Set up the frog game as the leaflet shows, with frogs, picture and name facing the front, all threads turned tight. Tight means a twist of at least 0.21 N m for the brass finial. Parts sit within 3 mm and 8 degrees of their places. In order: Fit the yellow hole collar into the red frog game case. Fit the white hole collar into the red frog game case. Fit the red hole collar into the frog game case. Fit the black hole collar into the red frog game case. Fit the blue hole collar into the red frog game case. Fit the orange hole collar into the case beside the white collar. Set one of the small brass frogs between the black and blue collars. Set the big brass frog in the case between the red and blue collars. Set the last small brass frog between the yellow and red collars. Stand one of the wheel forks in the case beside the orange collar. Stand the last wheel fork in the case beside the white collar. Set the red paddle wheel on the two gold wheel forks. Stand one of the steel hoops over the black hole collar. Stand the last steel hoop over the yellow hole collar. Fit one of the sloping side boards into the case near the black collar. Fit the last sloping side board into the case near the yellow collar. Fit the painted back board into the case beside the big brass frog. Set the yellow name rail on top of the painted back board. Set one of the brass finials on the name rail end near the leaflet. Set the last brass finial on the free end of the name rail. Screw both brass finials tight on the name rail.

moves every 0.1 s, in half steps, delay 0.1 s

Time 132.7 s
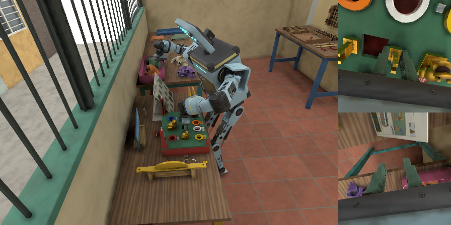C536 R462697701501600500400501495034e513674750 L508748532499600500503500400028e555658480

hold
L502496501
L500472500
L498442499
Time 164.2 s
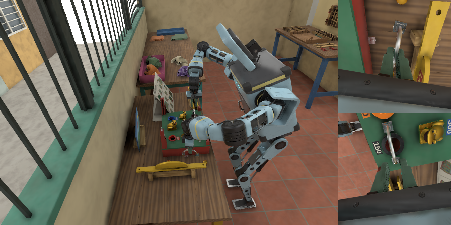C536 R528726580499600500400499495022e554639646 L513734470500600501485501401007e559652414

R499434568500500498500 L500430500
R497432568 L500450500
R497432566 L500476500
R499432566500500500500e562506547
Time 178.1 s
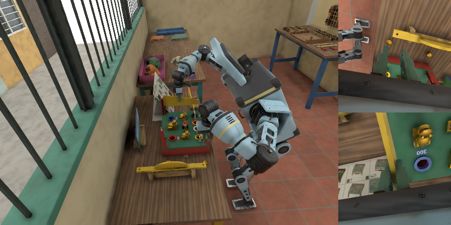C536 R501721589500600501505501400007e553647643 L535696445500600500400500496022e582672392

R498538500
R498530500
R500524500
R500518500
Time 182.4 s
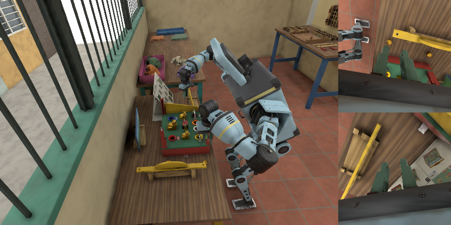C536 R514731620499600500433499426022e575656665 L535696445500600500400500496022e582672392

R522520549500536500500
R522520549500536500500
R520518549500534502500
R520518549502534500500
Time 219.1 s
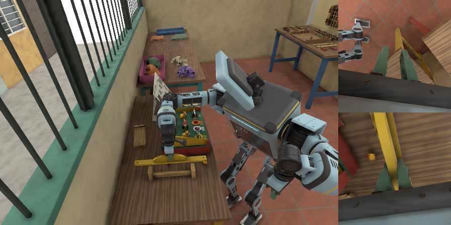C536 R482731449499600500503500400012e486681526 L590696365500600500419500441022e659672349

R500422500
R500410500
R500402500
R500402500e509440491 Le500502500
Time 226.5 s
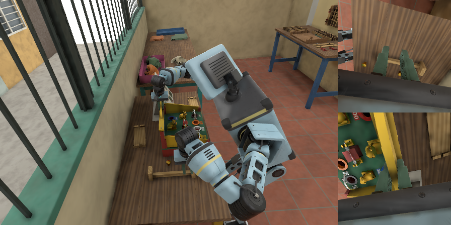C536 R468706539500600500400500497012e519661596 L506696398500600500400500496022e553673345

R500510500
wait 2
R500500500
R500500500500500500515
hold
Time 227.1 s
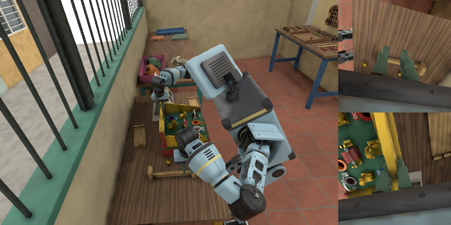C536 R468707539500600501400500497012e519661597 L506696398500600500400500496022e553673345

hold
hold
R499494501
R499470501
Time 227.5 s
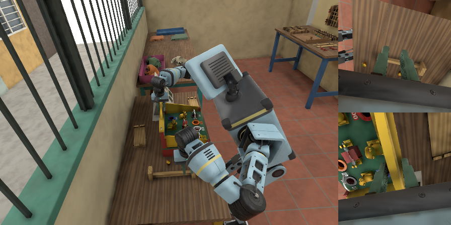C536 R468707539500600501400500497027e519661597 L506696398500600500400500496022e553673345

R502446496
R507438472500492500500e495462474
R510444447500484500500e486464461
R515466420500476500500e475478450
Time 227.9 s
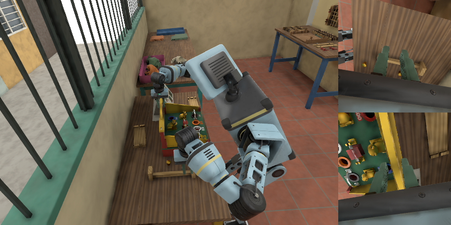C536 R469696536499600500400499493027e517655592 L506696398500600500400500496022e553673345

R517492401500470500517e468488440
R523508396500468500500e467490432
R529514399500468500500
R541526406500470500500
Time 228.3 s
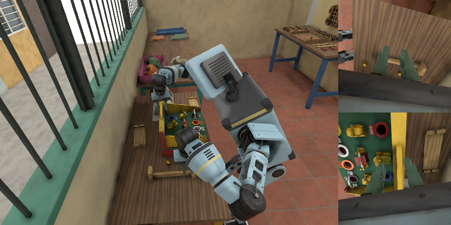C536 R473694515499600500404499471044e511653578 L506696398500600500400500496022e553673345

R549538415500474500500
R557550430499478499500
R563560441499482499500
R568566453499484501500e488516478
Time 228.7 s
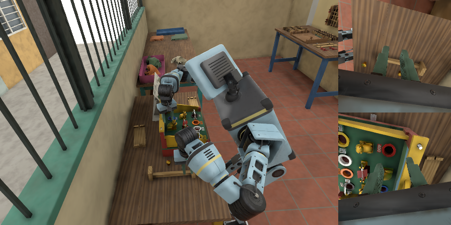C536 R483702499500600501411500455044e507655571 L506696398500600500400500496022e553673345

R571570458499486501500e488518476
R571570461499488499500e487522474
R571572458499488499500
R569570460500486500500
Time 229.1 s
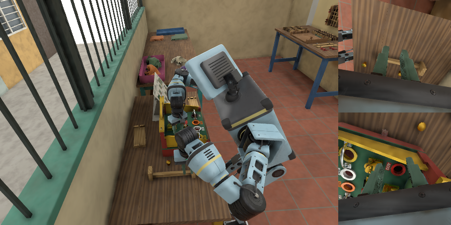C536 R500718488499600500417499445044e503660563 L506696398500600500400500496022e553673345

R571570461500486500500
R569570460499488499500
R571572458499488499500
R572570460500486500500
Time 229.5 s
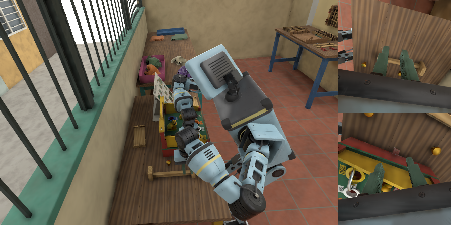C536 R515734479500600500423500437044e500668551 L506696398500600500400500496022e553673345

R571568461500486500500
R566566462500488500500e498536433
R559560466499490499500e503532436
R546546473499492499500
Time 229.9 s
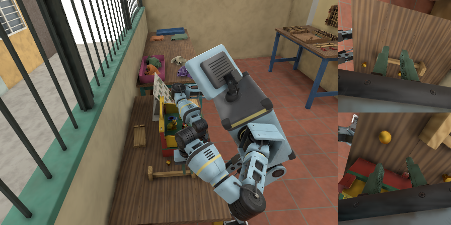C536 R530749470500600500429500429044e500676536 L506696398500600500400500496022e553672345

R532532481500494500500
R516518491500496500500
hold
hold
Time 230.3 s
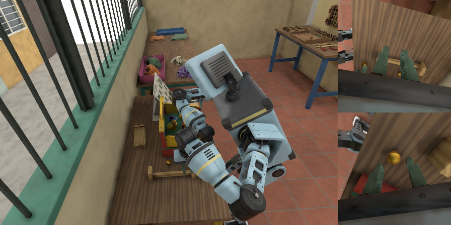C536 R536755467500600500432500427044e500679531 L506696398500600500400500496022e554672345

hold
R501518501
R501538504
R500542503
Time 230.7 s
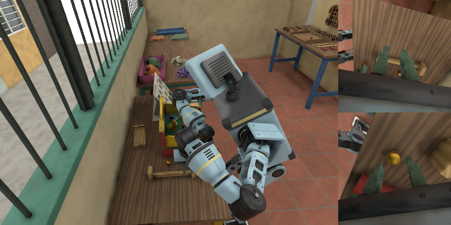C536 R536756467500600500432500427044e500680531 L506696398500600500400500496022e554672345

R500534500
R500528500
R500524500
R500514500
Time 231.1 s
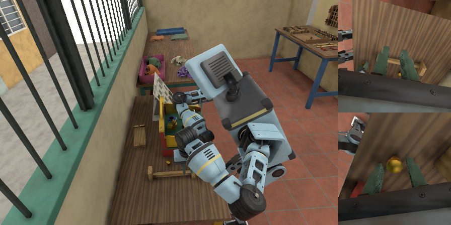C536 R536765467500600500432500427044e500685531 L506696398500600500400500496022e554672345

hold
hold
R500500500500500500460
R500500500500500500460
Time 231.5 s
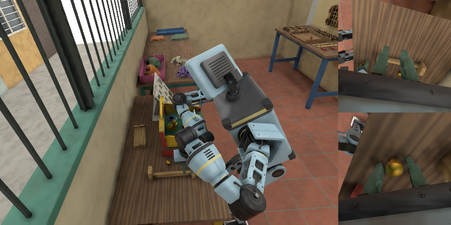C536 R536766467500600500432500427043e501686531 L506696398500600500400500496022e554672345

R500500500500500500463
hold
R500488500
R500468500
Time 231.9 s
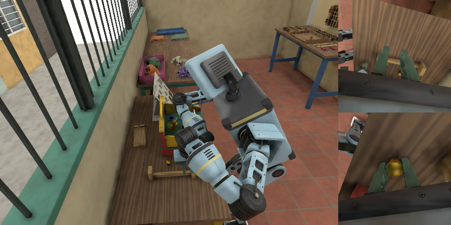C536 R536766467500600500432500427029e501686531 L506696398500600500400500496022e554672345

R500452500
R500442500
R500446500
R500458500e501470501
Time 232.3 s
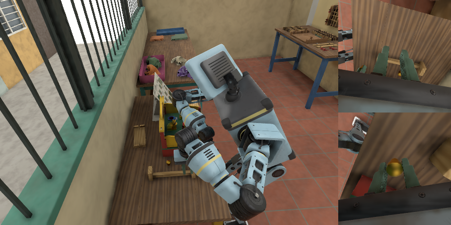C536 R536754467500600500432500427029e500679532 L506696398500600500400500496022e554672345

R500474500
R500488500
hold
hold
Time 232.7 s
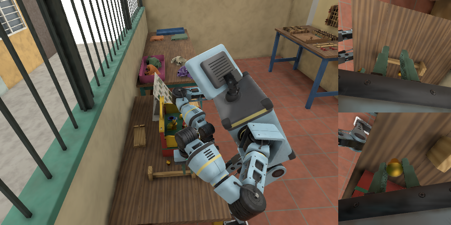C536 R536750467500600500432500427029e500676532 L506696398500600500400500496022e554672345

L492516521500492500522
L483532541500484500500
L476548559500476500500
L472556570500470500500
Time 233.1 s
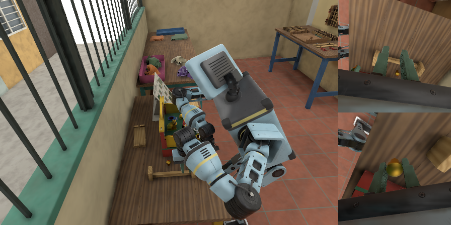C536 R536751467500600500432500427029e500676532 L503703406500600500401500485022e548674348

L469558575500470500500
L469560575500470500500
L469560575500468500500
L471560577501468501500e443514548
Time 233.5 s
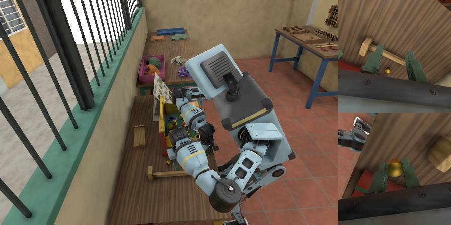C536 R536751467500600500432500427029e500676532 L496716422501600500407501462044e534678357

L471560577501470501500
L469560575500470500500
L469560575500470500500
L469558575500468503500
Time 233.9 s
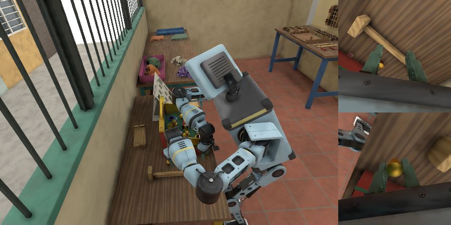C536 R536750467500600500432500427029e500676532 L490729439501600500418501442044e522682369

L469560575500468503500
L469560575501470501500
L469560575501470501500
L468558574499470501500e468524571
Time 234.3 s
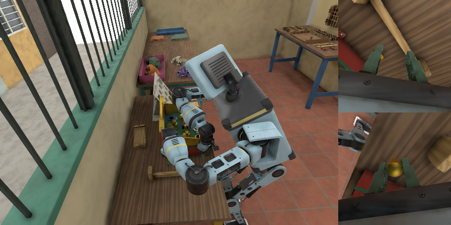C536 R536751467500600500432500427029e500676532 L483742456500600500434500424044e513689384

L472556570499472501500
L474548563501474501500
L479538547501480501500
L485526533501486501500
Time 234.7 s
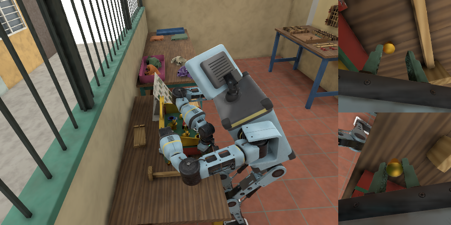C536 R536751467500600500432500427029e500676532 L478752468501600500449500414044e509693396

L494514517
L498504504
hold
L500500500500500500500
L500502500
L501518499
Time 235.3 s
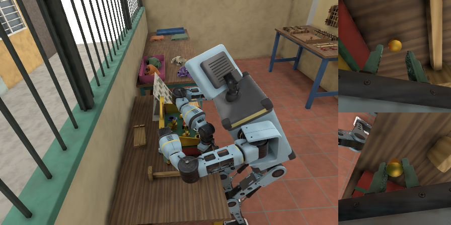C536 R536751467500600500432500427029e500676532 L477754471500600500453500412044e508695401

L503536497
L501540499
L501534499
L500528500
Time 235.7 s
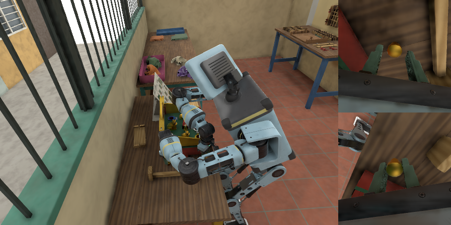C536 R536751467500600500432500427029e500676532 L477761471500600500453500412044e509699401

L500524500
L500514500
hold
hold
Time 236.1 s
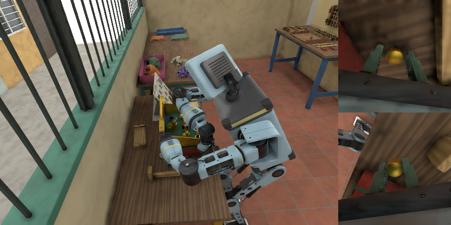C536 R536751467500600500432500427029e500676532 L477765471500600500453500412044e509701401

L500500500500500500460
L500500500500500500460
L500500500500500500463
hold
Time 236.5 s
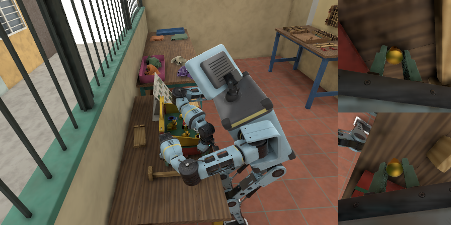C536 R536751467500600500432500427029e500676532 L477765471500600500453500412029e509701401

L500496500
L500478500
L500458500
L500446500
L500442500
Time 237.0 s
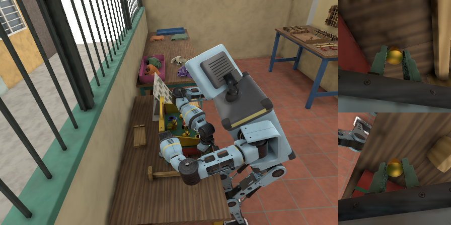C536 R536751467500600500432500427029e500676532 L477761471500600500453500412029e509699400

L500450500
L500464500
L500482500
L500494500
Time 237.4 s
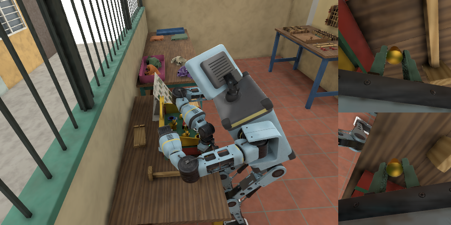C536 R536751467500600500432500427029e500676532 L477750471500600500453500412029e508694400

hold
hold
R487478512500498500500 L506486480500494500500
R471456527 L515470458500486500500
R461438540500496500500 L525454439500482500500
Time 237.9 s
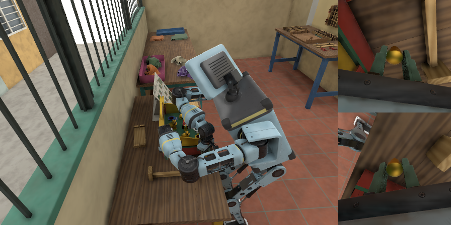C536 R534747469500600500433500426029e500673537 L478748468500600500456500410029e509692395

R453428547500494500500 L530448430500478500500e525470427
R449422551500494500500 L532444426500476500500e531468425
R449422551501494499500 L532444423499476499500e536470425
R449422551501494499500 L532444423500476497500
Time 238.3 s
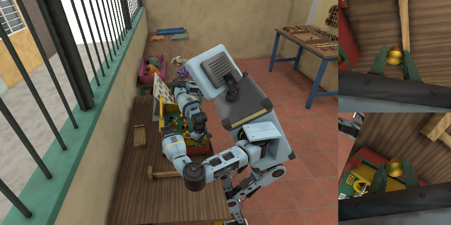C536 R525734478500600499435499424029e500667550 L484738455499600501469500405029e513687383

R448422549501494501500 L532444420500476497500
R449422551501494501500e522464564 L531444422499476499500
R450424552e524470560 L532444423499476499500
R447428558500496500500e526476563 L532442423500476500500
